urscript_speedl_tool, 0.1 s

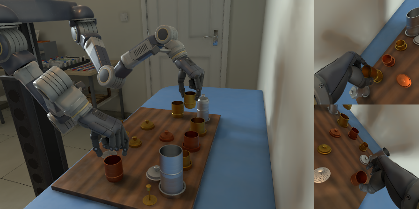R -143 354 564, 1 100 0, 100 -1 -1, 34, tips 15 13 124, 15 81 126, 7 43 74, -10 40 66, -21 39 60. L 107 282 803, -1 100 1, -76 -1 65, 24, tips 15 -18 124, 15 -72 126, 7 -44 68, -10 -41 61, -21 -41 55. Base. Camera 458, -2 36 93, 100 5 0

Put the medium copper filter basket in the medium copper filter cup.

speedl(in_tool([0.000, 0.000, 0.000, 0.00, 0.00, 0.00]), a=5) # right
rq_move(163) # right
set_thumb([0.000, 0.000, 0.000]) # right
set_index([0.000, 0.000, 0.000]) # right
set_middle([0.000, 0.000, 0.000]) # right
set_ring([0.000, 0.000, 0.000]) # right
set_little([0.000, 0.000, 0.000]) # right
speedl(in_tool([0.197, -0.097, 0.049, -0.02, -0.01, 0.18]), a=5) # left
rq_move(230) # left
set_thumb([0.000, 0.000, 0.000]) # left
set_index([0.000, 0.000, 0.000]) # left
set_middle([0.000, 0.000, 0.000]) # left
set_ring([0.000, 0.000, 0.000]) # left
set_little([0.000, 0.000, 0.000]) # left
set_base([0.000, 0.000, 0.00])
